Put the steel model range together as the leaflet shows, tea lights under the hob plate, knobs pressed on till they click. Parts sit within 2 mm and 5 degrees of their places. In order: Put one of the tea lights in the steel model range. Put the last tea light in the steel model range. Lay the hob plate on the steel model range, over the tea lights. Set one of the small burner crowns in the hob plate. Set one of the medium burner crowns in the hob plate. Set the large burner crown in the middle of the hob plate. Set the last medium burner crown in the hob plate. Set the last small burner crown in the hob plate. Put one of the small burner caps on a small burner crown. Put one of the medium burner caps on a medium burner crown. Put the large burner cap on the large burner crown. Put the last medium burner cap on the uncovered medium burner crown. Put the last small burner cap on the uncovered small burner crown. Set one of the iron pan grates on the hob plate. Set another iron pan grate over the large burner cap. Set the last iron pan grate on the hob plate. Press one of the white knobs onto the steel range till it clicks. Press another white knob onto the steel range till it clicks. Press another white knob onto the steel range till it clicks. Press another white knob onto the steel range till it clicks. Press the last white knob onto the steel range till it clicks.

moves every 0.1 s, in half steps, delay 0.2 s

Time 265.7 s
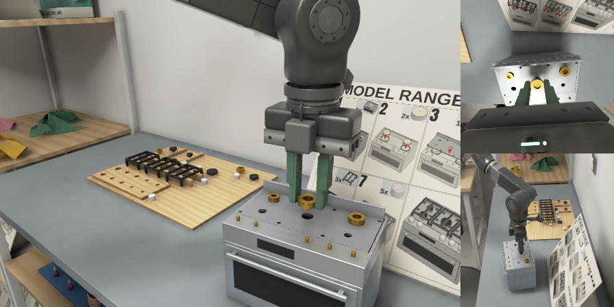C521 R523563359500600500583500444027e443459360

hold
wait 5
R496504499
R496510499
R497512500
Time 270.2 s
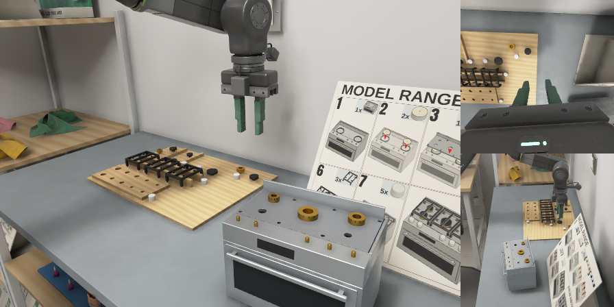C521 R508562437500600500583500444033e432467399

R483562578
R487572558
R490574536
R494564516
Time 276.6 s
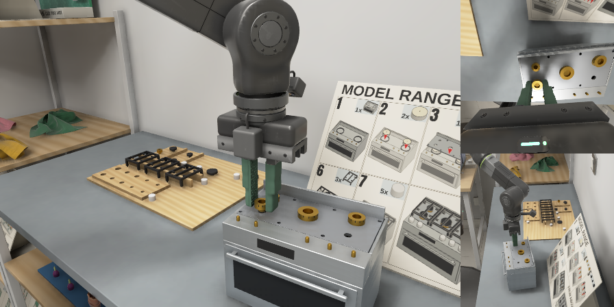C521 R508566363500600500583500444021e434451362

R500504500
hold
hold
R497500500500500500510
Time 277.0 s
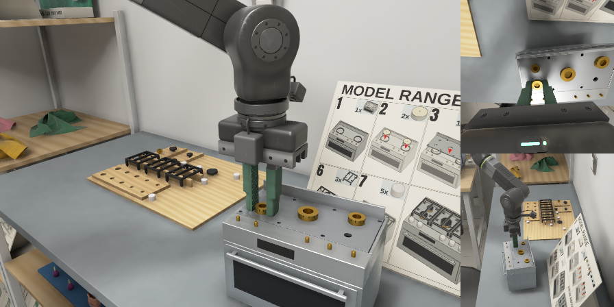C521 R508567363500600500583500444021e435452362

R497500500500500500506
hold
hold
R497492500
R497478500
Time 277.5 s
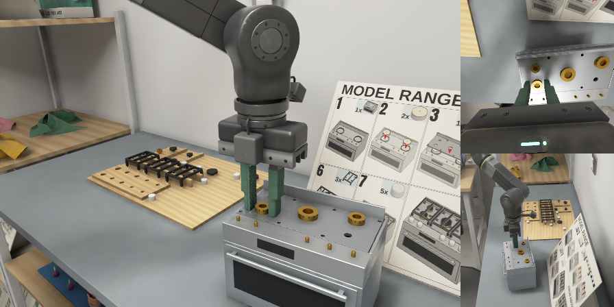C521 R508567363500600500583500444028e435452362

R491466513
R479464537
R465470565
R459480584
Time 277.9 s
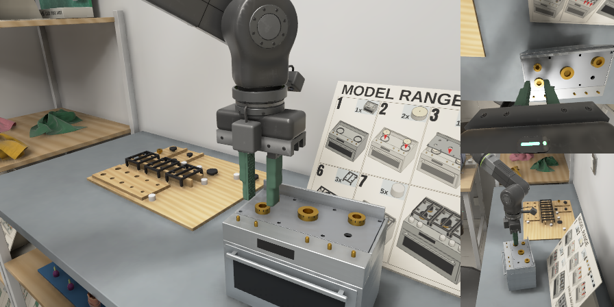C521 R507563366500600500583500444027e433450362

R454490593
R453496597
R452496599
R452498596
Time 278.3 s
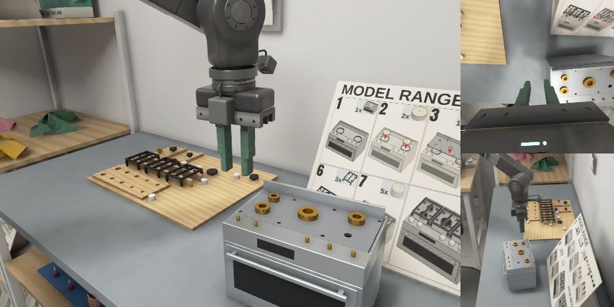C521 R499559384500600500583500444027e425447369

R452498596
R452498596
R452498596
R452498596
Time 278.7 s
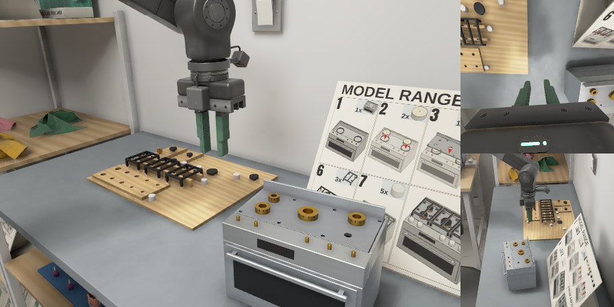C521 R489559405500600499583500444027e419446378

R452498596
R452498596
R452500596
R453498597
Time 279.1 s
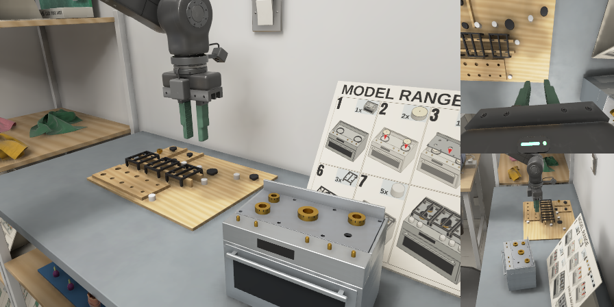C521 R479559426500600499583500444027e414446387

R452498596
R452500596
R455502595
R455504595
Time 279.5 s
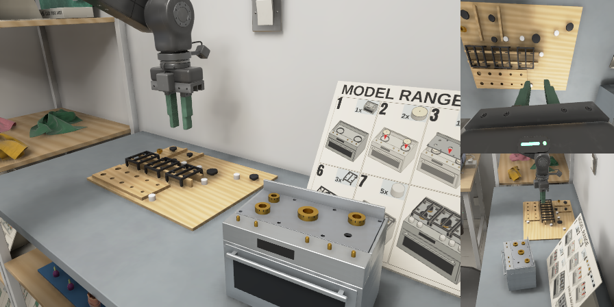C521 R470559444500600499583500444027e409449397

R453506594
R453510594
R453512594
R453518594
